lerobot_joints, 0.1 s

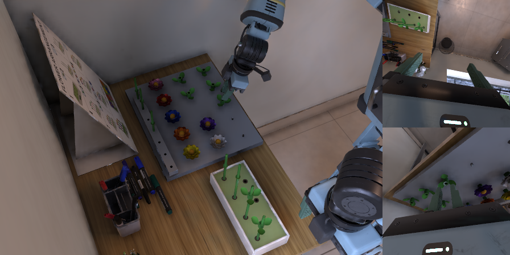R joints 52 80 -84 118 38 -53 81, 335 -437 71, 31 -13 -94, 38 93 0, 21. L joints 119 35 -90 83 -75 103 -130, 501 208 466, 0 0 -100, 0 100 0, 110. Torso joints 508. Base. Camera 812 362 1178, -24 -53 -81, -91 41 -1
{"right_j1.pos": 52.5, "right_j2.pos": 80.2, "right_j3.pos": -84.4, "right_j4.pos": 117.9, "right_j5.pos": 37.8, "right_j6.pos": -53.2, "right_j7.pos": 80.9, "right_grip.pos": 19, "left_j1.pos": 119.3, "left_j2.pos": 34.7, "left_j3.pos": -89.8, "left_j4.pos": 82.9, "left_j5.pos": -75.1, "left_j6.pos": 103.0, "left_j7.pos": -130.0, "left_grip.pos": 100, "t1.pos": 508.2, "forward.pos": 0.0, "left.pos": 0.0, "turn_left.pos": 0.0}

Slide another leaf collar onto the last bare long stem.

{"right_j1.pos": 52.4, "right_j2.pos": 80.0, "right_j3.pos": -84.4, "right_j4.pos": 117.8, "right_j5.pos": 37.6, "right_j6.pos": -53.2, "right_j7.pos": 81.1, "right_grip.pos": 19, "left_j1.pos": 119.3, "left_j2.pos": 34.7, "left_j3.pos": -89.8, "left_j4.pos": 82.9, "left_j5.pos": -75.1, "left_j6.pos": 103.0, "left_j7.pos": -130.1, "left_grip.pos": 100, "t1.pos": 508.2, "forward.pos": -0.2, "left.pos": -0.2, "turn_left.pos": 0.0}
